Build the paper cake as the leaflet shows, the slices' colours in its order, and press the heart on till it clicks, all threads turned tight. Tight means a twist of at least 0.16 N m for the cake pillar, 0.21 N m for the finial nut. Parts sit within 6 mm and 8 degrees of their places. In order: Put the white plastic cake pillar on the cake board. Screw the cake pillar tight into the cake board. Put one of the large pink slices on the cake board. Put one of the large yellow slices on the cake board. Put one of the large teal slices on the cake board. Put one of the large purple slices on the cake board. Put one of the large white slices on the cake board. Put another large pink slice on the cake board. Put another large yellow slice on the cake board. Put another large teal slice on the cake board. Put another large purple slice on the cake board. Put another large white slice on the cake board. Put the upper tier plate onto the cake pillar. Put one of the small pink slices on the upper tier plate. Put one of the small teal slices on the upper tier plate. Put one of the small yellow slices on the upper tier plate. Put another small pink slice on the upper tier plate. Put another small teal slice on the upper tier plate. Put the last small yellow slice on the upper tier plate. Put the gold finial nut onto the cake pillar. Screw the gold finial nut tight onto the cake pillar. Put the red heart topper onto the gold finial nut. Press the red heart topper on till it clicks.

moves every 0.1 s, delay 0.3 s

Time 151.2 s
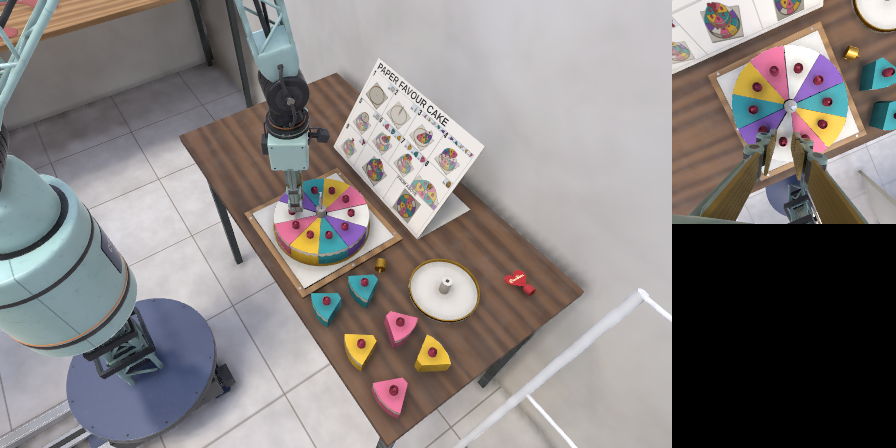C554 R479712426500600500502500400035e448514415

R559507480
R557508474
R555507468
R554507463
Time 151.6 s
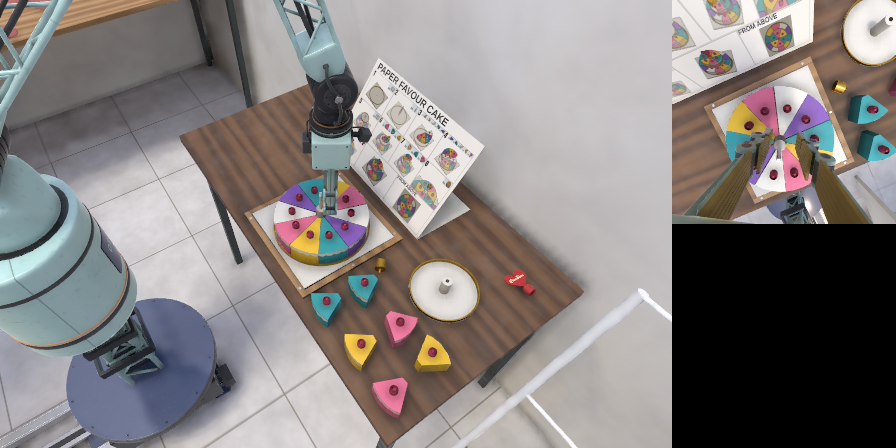C554 R504712422498600500502500400046e458522409

R554508460500500497500
R553508459
R552508459
R552508459
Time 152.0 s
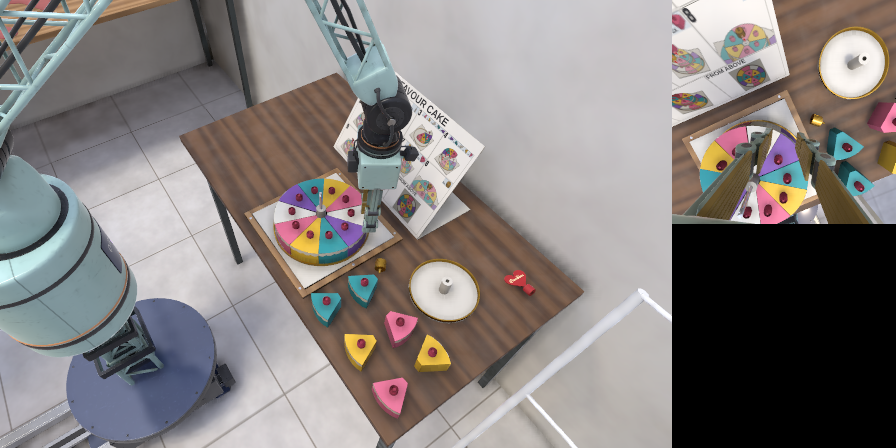C554 R527715409497600501502501400046e468532398

R551508460
R549508461
R542507467
R534506473
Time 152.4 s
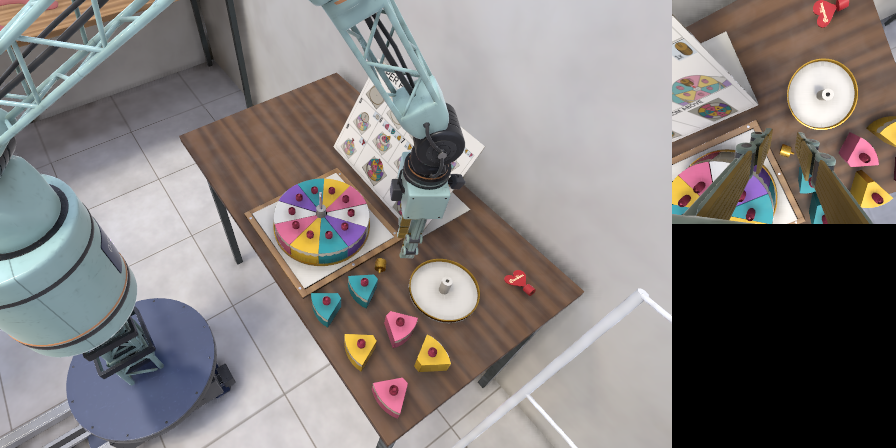C554 R549718392497600501502501400046e477543386

R523504481
R514503488
R506502495
hold
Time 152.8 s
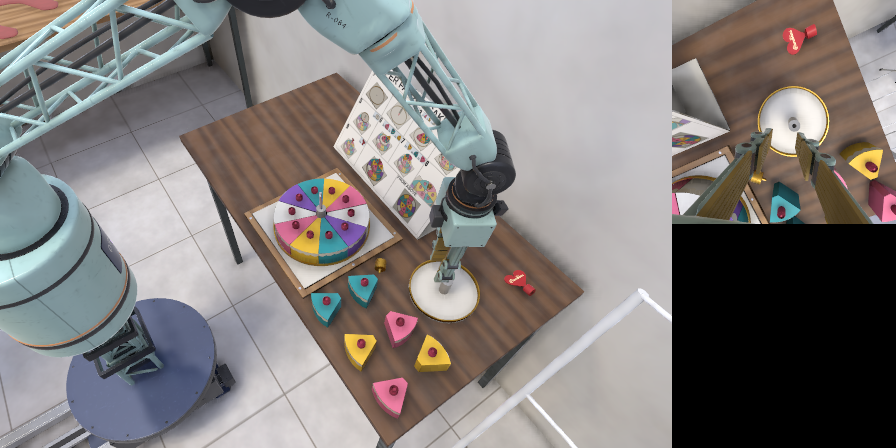C554 R565720379498600501502501400046e483553379

hold
R500500500
R500501500
R500505500
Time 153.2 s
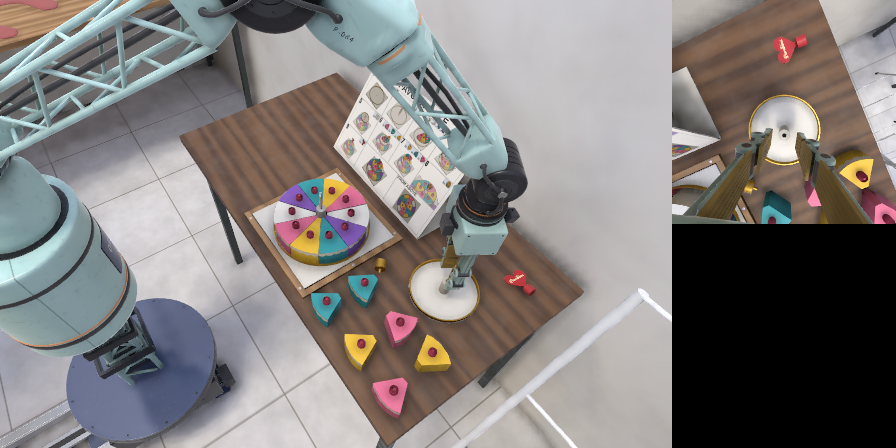C554 R568720377499600501502501400046e484553378

R500511500
R500521500
R500526500
R500526500
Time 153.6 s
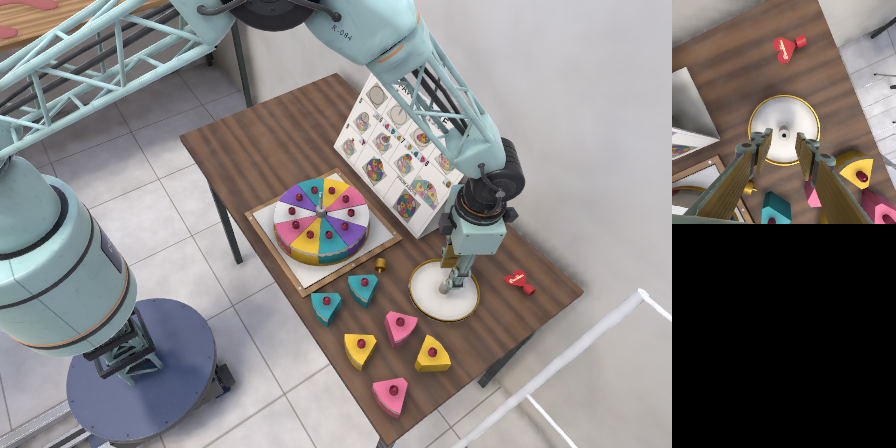C554 R568722377500600500502500400046e484555378

R500520500
R500512500
R500506500
R500502500
